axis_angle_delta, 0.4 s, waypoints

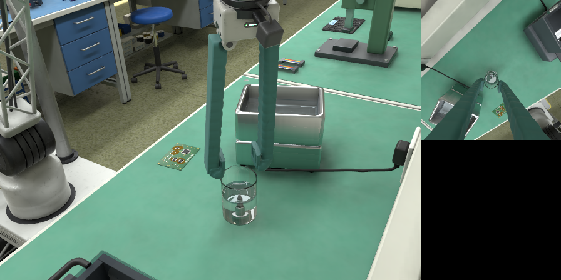R 756 36 137, -14 14 -98, -71 -70 0, 58. Camera 1051 -475 566, -48 69 -55, 84 54 -6

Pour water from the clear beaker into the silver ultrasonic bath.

position: 0.1 0.1 0.1; rotation: 0.69 0.69 0.21 8.4; gripper: 9.6
